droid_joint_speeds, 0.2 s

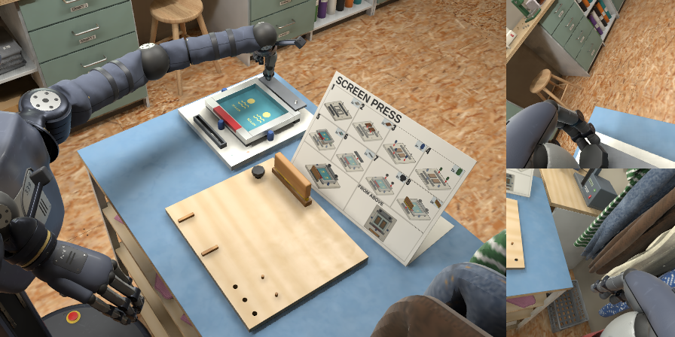R joints 121 59 -67 132 -80 105 -106, 363 -201 1199, 0 0 -100, 100 0 0, 96, tips 15 -12 123, 21 106 124, 4 106 125, -13 107 122, -28 104 102. L joints 73 65 -60 44 40 -83 72, 506 760 948, 0 0 -100, 8 -100 0, 29, tips 16 -26 124, 23 -70 125, 6 -71 124, -10 -40 63, -22 -40 57. Torso joints 662. Base. Camera 659 -585 1933, -10 68 -72, 99 15 0

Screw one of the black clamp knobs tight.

[-0.02, 0.00, -0.01, -0.01, -0.02, -0.01, -0.02, 0.00, 0.000, 0.000, 0.000, 0.000, 0.000, 0.000, 0.000, 0.000, 0.000, 0.000, 0.000, 0.000, 0.000, 0.000, 0.000, -0.45, 0.56, 0.20, 0.64, 0.72, 0.90, -1.40, 0.85, -0.003, -0.009, 0.000, 0.002, 0.011, -0.001, 0.000, 0.012, -0.003, 0.000, 0.000, -0.011, 0.005, 0.000, -0.007, 0.000, 0.000, 0.000, 0.00]
